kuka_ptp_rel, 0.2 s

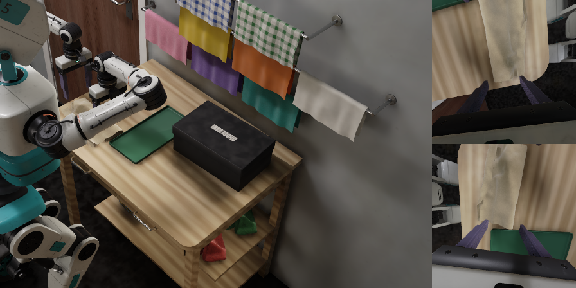R joints 112 25 -108 113 106 -75 -4, 376 -69 77, 0 0 -100, 100 -6 0, 89. L joints 109 40 -105 117 102 -81 -19, 386 143 78, -1 0 -100, -100 6 1, 90. Torso joints 281. Base. Camera -542 -1353 1480, 55 46 -70, 69 -72 7

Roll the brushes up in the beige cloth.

R: PTP_REL {A1 -1.73, A2 -0.11, A3 -1.18, A4 0.25, A5 -2.23, A6 1.36, A7 0.54}
L: PTP_REL {A1 -1.84, A2 -0.21, A3 -1.14, A4 0.40, A5 -2.78, A6 1.50, A7 0.76}
